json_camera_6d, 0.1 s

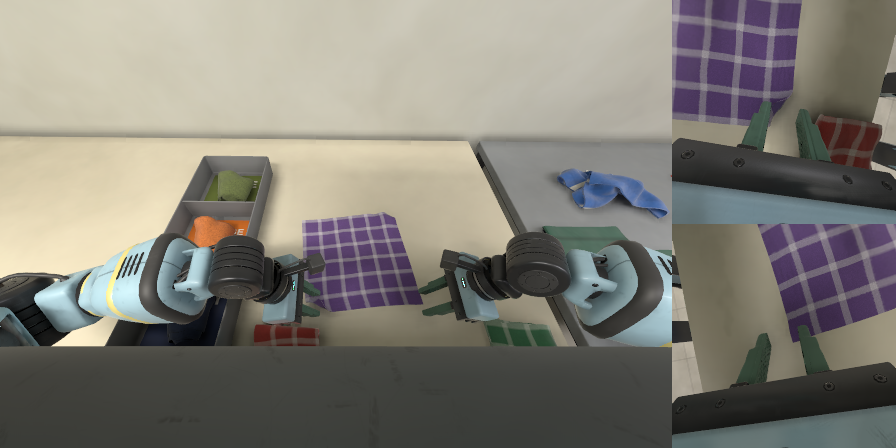R 190 159 507, -47 49 74, 1 -83 56, 34. L -47 161 505, 44 48 76, 1 84 -54, 31. Base. Head 0 54. Camera 1351, 0 -59 -81
{"right": {"position": [0.190, 0.159, 0.507], "rotation": [-0.885, -0.266, -0.383, 0.008, -0.830, 0.558], "gripper": 0.034}, "left": {"position": [-0.047, 0.161, 0.505], "rotation": [0.899, -0.247, -0.363, 0.013, 0.841, -0.540], "gripper": 0.031}, "base": [0.000, 0.000, 0.000], "head": [0.001, 0.940]}

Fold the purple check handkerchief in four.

{"right": {"position": [0.192, 0.146, 0.489], "rotation": [-0.896, -0.299, -0.329, 0.062, -0.818, 0.572], "gripper": 0.034}, "left": {"position": [-0.052, 0.144, 0.489], "rotation": [0.907, -0.287, -0.307, 0.078, 0.833, -0.548], "gripper": 0.034}, "base": [0.000, 0.000, 0.000], "head": [0.001, 0.940]}
